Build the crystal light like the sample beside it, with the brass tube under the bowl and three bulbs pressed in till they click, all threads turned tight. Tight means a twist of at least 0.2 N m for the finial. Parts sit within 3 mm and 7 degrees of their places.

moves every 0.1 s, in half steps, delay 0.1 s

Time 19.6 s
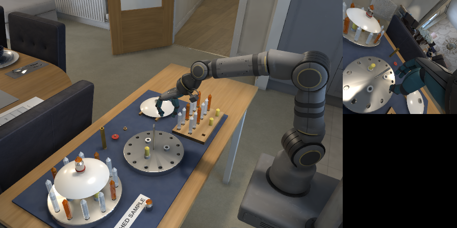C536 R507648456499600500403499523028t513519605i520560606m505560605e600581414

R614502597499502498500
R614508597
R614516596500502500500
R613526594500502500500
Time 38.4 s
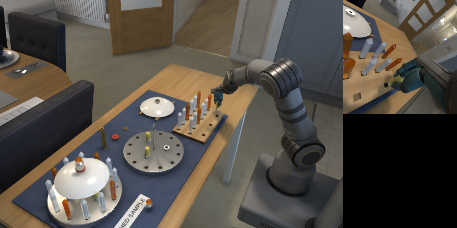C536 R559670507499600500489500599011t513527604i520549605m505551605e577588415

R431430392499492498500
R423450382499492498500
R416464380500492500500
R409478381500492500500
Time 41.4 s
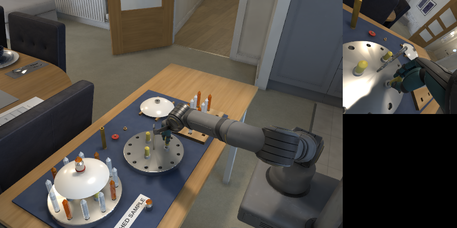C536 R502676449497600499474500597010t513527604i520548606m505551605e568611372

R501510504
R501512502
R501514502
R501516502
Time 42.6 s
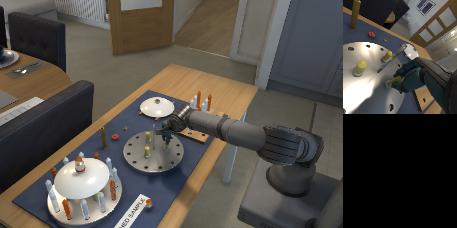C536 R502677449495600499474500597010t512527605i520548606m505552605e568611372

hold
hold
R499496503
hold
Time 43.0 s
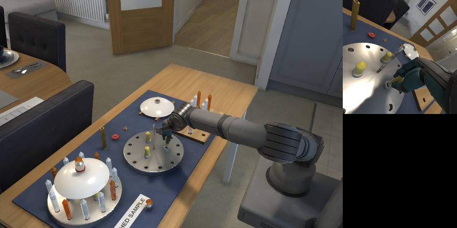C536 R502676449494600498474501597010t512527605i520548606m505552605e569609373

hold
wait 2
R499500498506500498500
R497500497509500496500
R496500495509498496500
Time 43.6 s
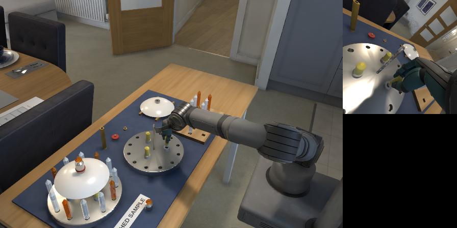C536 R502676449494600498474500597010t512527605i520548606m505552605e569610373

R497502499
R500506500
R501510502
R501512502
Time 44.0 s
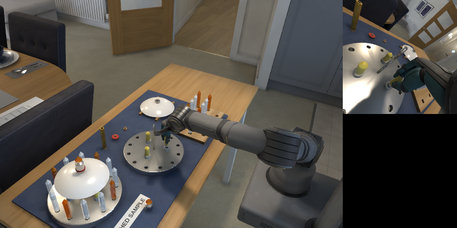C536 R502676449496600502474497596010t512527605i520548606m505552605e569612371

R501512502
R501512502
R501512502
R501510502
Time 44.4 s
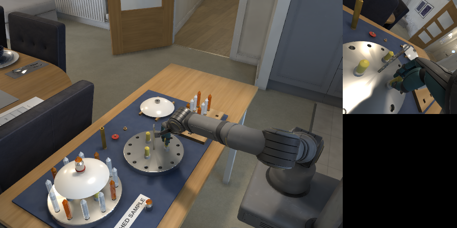C536 R502678449496600502474497596010t512527605i520548606m505552605e568612371

hold
hold
hold
hold
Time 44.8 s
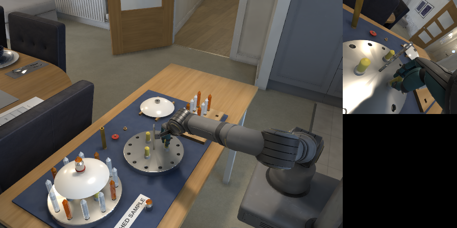C536 R502680449496600502474497596010t512527605i520548606m505552605e568613371

R501506502t500516494i499494497m500492497
R501512502t502524489i498489495m500488494
R501516504t502525488m499487494
R501520502m499486494
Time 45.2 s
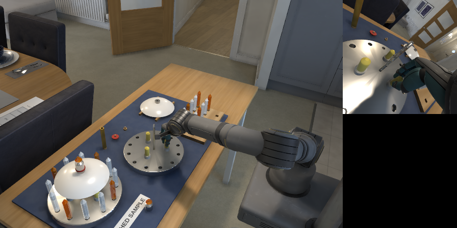C536 R502680449496600502473497596008t512528604i520546605m506552605e568613371

R499522503
R501524502499502498500t503523490i498492497m500485494
Rt504523490i498490496m500486494
R501520502
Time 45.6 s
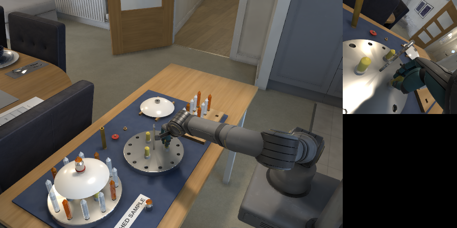C536 R502681449496600503474496596007t512529603i520545604m506552605e567614371

R501516502
R501510502
R501504502
R501500502
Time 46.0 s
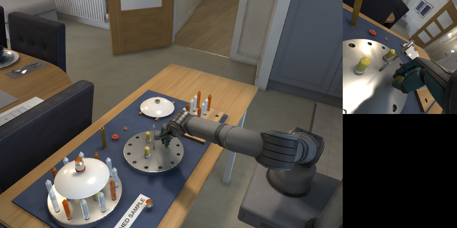C536 R502681449496600503474496597007t513529603i521544604m506552605e567614371

hold
R499502503
hold
hold
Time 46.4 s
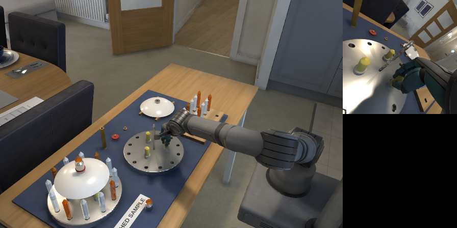C536 R502680449496600502474497597007t513529603i521544604m506552605e567613371

hold
R501508502t504528486i496489494m498484492
R501514502t504530485i496488494m498483492
R501522502t504531485i496487494m498482492
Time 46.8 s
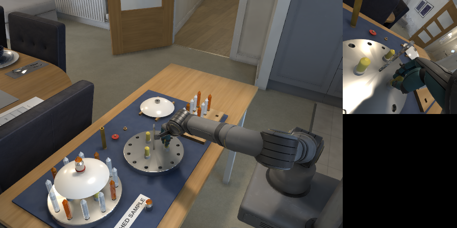C536 R502680449496600503474497597006t513529603i520544604m506552605e567613371

R501530502
R501534502i496489495
R501536502
hold
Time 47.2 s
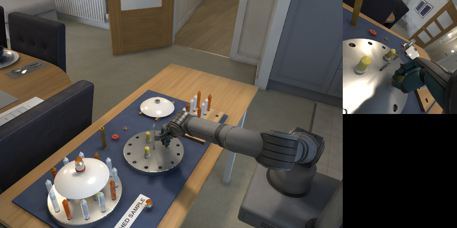C536 R501682449496600503474496596002t514531603i520538602m507553605e567614371

hold
R504512505
R503504503
R503496503
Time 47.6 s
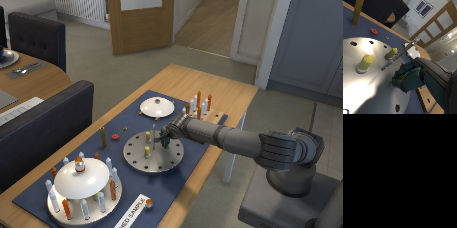C536 R501683449496600503474496596001t515532603i520538602m507552605e567614371

R503490503
R504490505
Rt502529484i496493496m497479490
R504492505500500500500
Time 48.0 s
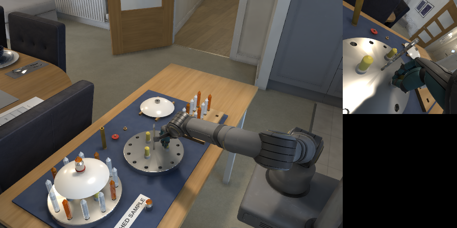C536 R501682449497600502474497597001t515532603i520538602m506553606e567614371

hold
hold
R503496503t501523489i497494497m502483492
R501500504t500508497i499498499m501494498
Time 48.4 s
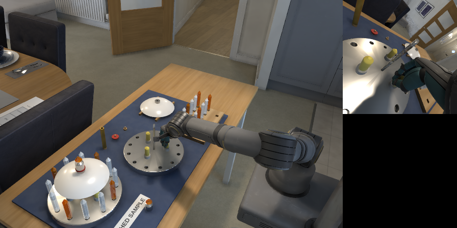C536 R501682449497600502474497596001t515532603i521537602m504552606e567614371

R501500502t500499500i500501500m499500500
Ri500502500m497501500
Rt500500499i500502500m499502500
Rt500499499i501503500m499503499
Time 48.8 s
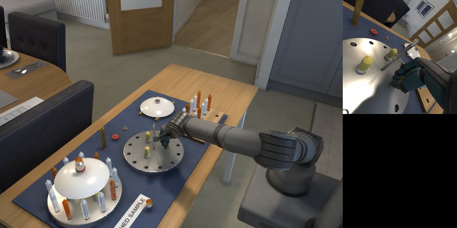C536 R501682449497600502474497597005t515529604i521539602m503554606e567614371

Rt499495500i502508501m499506500
Rt498488500i502518502m501510499
Rt498489501i500517503m502507500
Rt498493501i499512502m502502499
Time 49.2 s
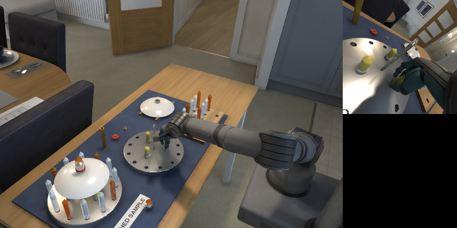C536 R501682449497600502474497597027t514519604i523555604m504563606e567614371

Ri498506501
Rt499500500
Ri499502500m501499500
R501496502
R501480502
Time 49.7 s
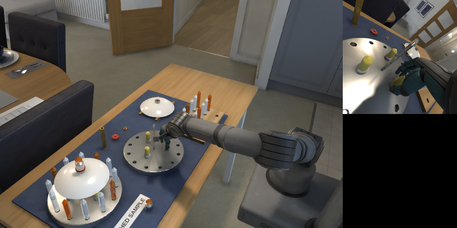C536 R501682449497600502474497597031t513517604i521561605m505562605e567614371

R501456502
R501422502
R501394502e522472502
R501374502e523468504
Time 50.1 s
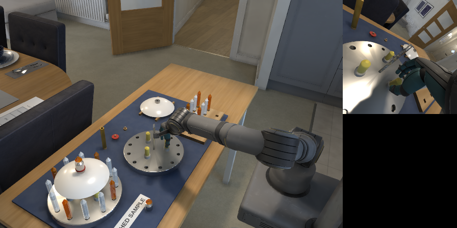C536 R501677449496600502474497597031t513517604i520561605m505561605e568612371

R501372502e522470507
R501390504
R501416504
R501448502
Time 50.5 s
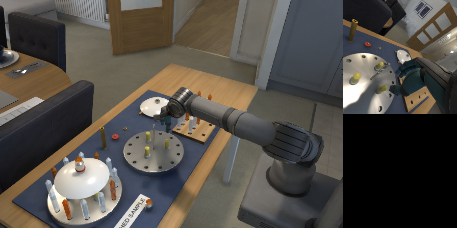C536 R501656449496600502474497596031t513517604i520561605m505561605e572606373

hold
hold
hold
hold
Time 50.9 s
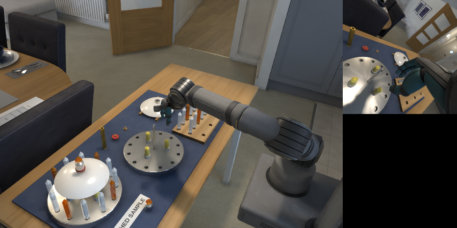C536 R501652449497600502474497597031t513517604i520561605m505561605e573606373

hold
Rt500499501i499501501
Rt500493501i498508502m499493497
Rt500484501i496518501m499482483
Rt500477499i496523498m500477467
Rt500479498i495518497m500484464
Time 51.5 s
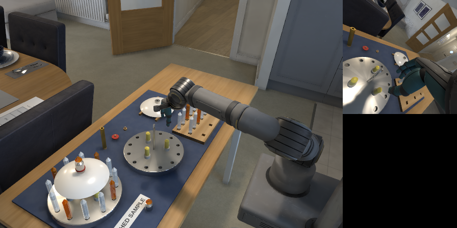C536 R501652449497600502474497597042t513507606i518575607m505547594e573606373

hold
Ri497504499
Rm500500496
hold
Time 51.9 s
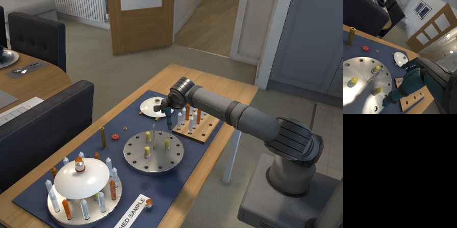C536 R501652449497600502474497597060t513490603i513589604m505536563e573606373

R504492509500498500500t500509501i500495501
R507480519500496500500t500515501i500490501
R516474543500488500500t500514501i500488501
R529476575499476498500t500511500i500491500
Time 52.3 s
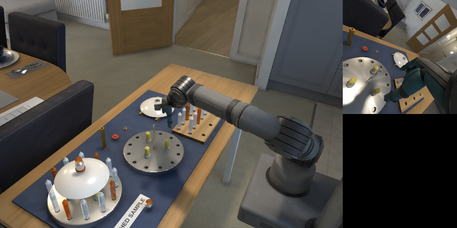C536 R502650451497600502472497596042t513503605i513578606m505536562e573604374

R541482602499466496500t500512500i500491499
R548490619499456496500t500513500i500490500
R549504623499452496500t500511500i500490500
R549520623499450498500t500498500i500498500
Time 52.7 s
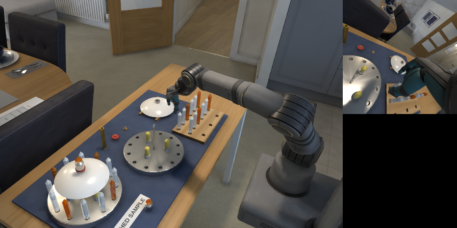C536 R508648467498600501453499588022t513516605i513566606m505536562e577593388

R545540611499450498500t501507498i501490498m500500499
R538564593499454498500t500500499i500497500m500500501
R528572567502462499500t500503500i500496500m500500501
R515568539502474499500t500509498i500491498m501500500
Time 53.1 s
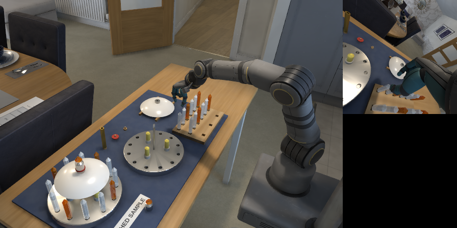C536 R515656482500600499433500574018t513518604i513561605m505536562e581587406

R508552521502484499500t500500501i500498500
R504532509500492500500t500505499i500494499
Rt500497501i500503501m500500501
hold
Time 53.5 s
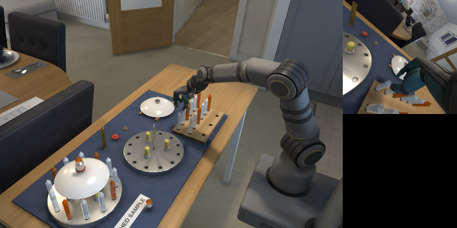C536 R516663485500600500428500569010t513523604i513555605m506536562e581587411

hold
hold
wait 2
R501512497
R502526495
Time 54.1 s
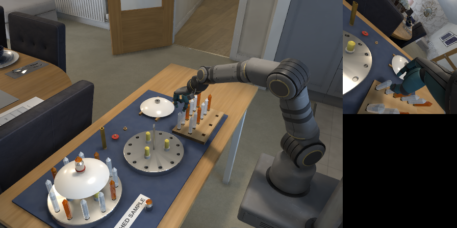C536 R516663484500600500428500569014t513520604i513558605m506536563e581587411

R503542497
R501552497
R501552502
R500546500
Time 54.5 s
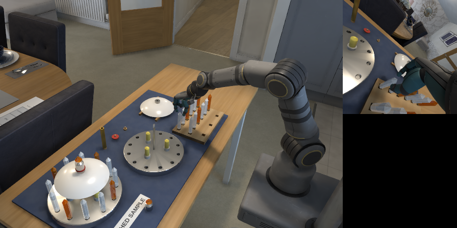C536 R516669484500600500428500569014t513520604i513558605m506536563e580587412

R501530502
hold
hold
hold
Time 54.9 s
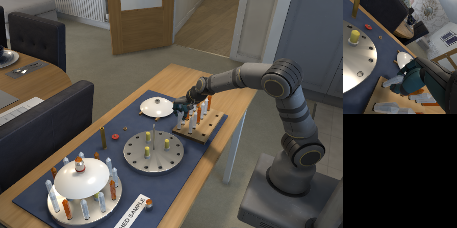C536 R516674484500600500428500569014t513520604i513558605m506536563e578588414

hold
hold
hold
R498500501
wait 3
R500500500t500503500i500498500
Rt500505500i500496500
Rt500505500
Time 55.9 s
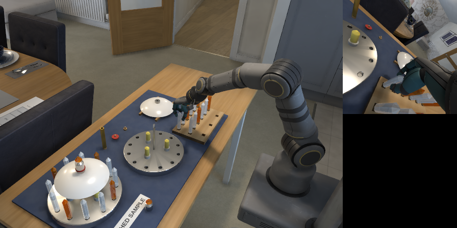C536 R516674484500600500428500569011t513522604i513557605m506536563e578588414

Rt500504500i500496500
Rt500504500i500496500
Rt500504500i500496500
Rt499500500i500499500
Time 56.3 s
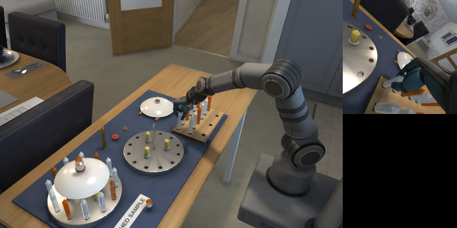C536 R516674484500600500428500569006t513526605i513553606m506536563e578588414

Rt500504499i500496499m500500499
Rt501508497i501492497m500500497
hold
R500496500t500508498i501492498m500500497
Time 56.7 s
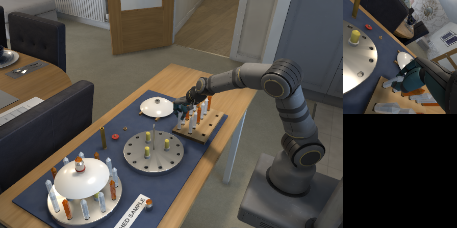C536 R516674484500600500428500569004t513527604i513552605m506536561e578588414

R500480500m500500497e501498487
R497460499
R486430492t501508498m500500497
R472406483
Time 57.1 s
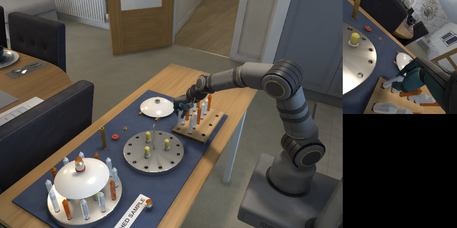C536 R515670483500600500428500569004t513527604i513552605m506537557e579588412

R444400461
R422408442m500500497
R402430422
R392450409e458534441
